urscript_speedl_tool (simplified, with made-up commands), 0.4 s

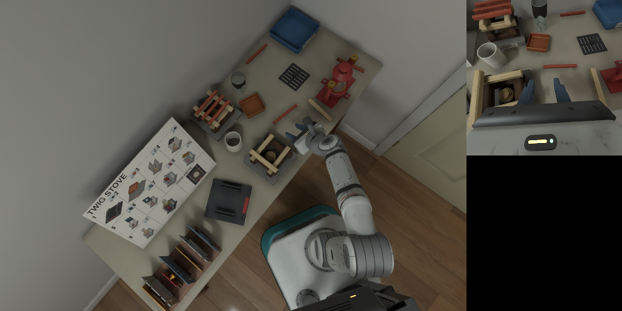R 111 1226 430, -45 72 53, 75 -1 66, 38. Camera 1340, -8 96 27, 100 9 0

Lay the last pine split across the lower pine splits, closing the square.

speedl(in_tool([-0.071, 0.230, 0.020, 0.01, -0.01, 0.07]), a=5)
rq_move(167)
